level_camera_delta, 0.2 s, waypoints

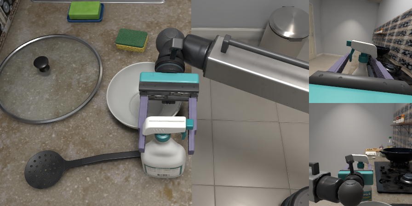R 1 574 233, -6 0 -100, -100 -1 6, 86. Camera 779, -3 86 50, 100 4 0

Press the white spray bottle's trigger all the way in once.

R500500503500500499524
